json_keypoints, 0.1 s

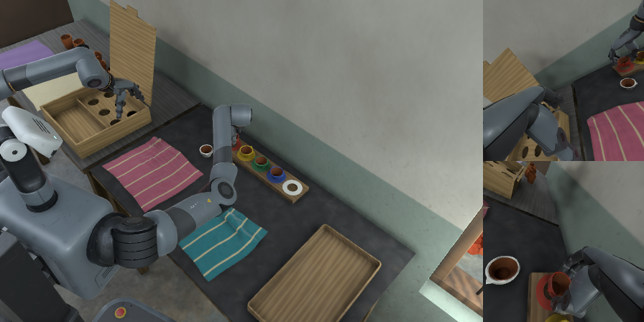R 766 -107 868, 0 0 -100, 81 59 0, 45, tips 16 17 123, 26 79 125, 6 78 125, -15 72 121. L 578 210 1037, 0 0 -100, -100 0 0, 96, tips 17 13 122, 29 -106 123, 6 -107 125, -18 -107 121. Base. Camera -239 -650 1945, 61 31 -73, 45 -89 0
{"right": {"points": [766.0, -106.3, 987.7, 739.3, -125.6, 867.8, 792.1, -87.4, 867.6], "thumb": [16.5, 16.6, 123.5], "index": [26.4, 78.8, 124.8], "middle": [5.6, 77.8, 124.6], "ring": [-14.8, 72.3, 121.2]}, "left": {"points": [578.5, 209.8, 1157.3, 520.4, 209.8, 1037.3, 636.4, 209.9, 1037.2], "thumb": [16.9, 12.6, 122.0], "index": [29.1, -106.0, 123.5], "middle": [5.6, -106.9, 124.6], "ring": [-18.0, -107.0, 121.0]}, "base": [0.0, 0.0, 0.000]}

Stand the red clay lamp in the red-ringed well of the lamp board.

{"right": {"points": [766.1, -106.3, 986.4, 745.4, -121.4, 866.5, 786.3, -91.8, 866.3], "thumb": [17.0, 26.3, 122.4], "index": [26.5, 73.6, 124.5], "middle": [5.6, 72.6, 123.4], "ring": [-15.0, 72.8, 121.3]}, "left": {"points": [578.3, 209.6, 1157.4, 520.3, 209.6, 1037.4, 636.3, 209.7, 1037.3]}}
